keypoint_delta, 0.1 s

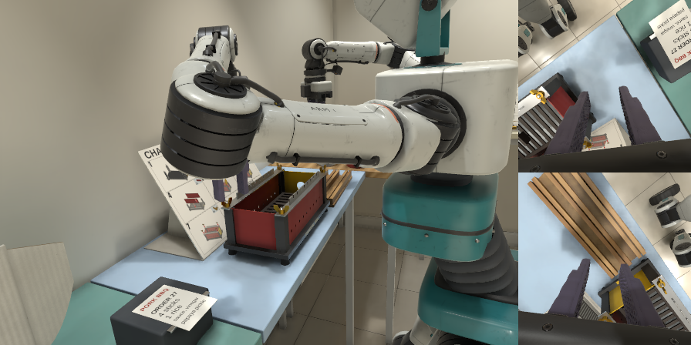R 170 217 1104, 0 100 0, 29 0 -96, 41. L -70 216 620, 0 100 0, -80 0 -60, 41. Base. Camera 1279, -2 29 96, 100 8 0

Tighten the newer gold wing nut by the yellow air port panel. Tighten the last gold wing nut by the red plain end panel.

done
